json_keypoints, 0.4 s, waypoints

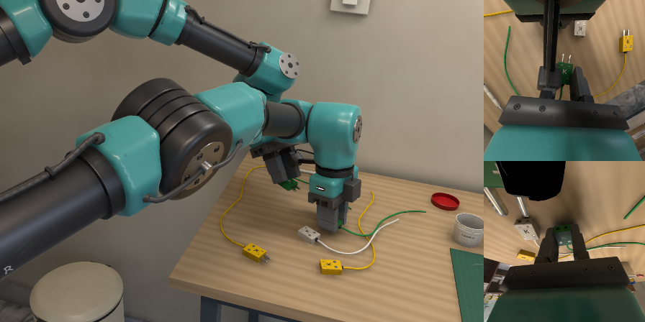R 832 -12 23, 4 -12 -99, 95 30 0, 25. L 795 96 77, 4 -60 -80, -100 -6 0, 24. Camera 247 -541 537, 50 73 -46, 84 -54 6
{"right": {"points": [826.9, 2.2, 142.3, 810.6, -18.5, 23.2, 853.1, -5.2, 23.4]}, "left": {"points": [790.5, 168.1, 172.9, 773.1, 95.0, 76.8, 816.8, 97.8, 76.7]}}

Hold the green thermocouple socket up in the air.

{"right": {"points": [827.3, 2.5, 135.4, 815.0, -15.1, 16.3, 846.5, -8.8, 16.4]}, "left": {"points": [790.5, 168.2, 172.9, 778.8, 95.3, 76.9, 811.1, 97.4, 76.8]}}
